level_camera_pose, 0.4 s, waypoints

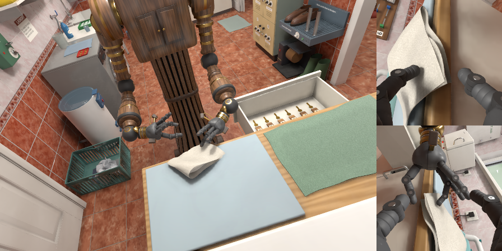R -213 689 643, 100 5 -5, 4 -98 -20, 78, tips 0 -49 145, 23 103 129, 0 48 147, -23 103 129. L -103 745 576, -64 24 -73, -8 92 38, 49, tips 0 34 145, 23 -102 129, 0 -33 147, -23 -102 129. Camera 934, -17 71 68, 97 23 0
R447672411600505495504402480078t500500500i500500500m500500500r500500500 L474686394436524427492592538049t500500500i500500500m500500500r500500500

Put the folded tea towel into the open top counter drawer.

R447672411600505495504402480079i500500501 L475686393437519424494596528040t500495499i500500501m500506499r500500501
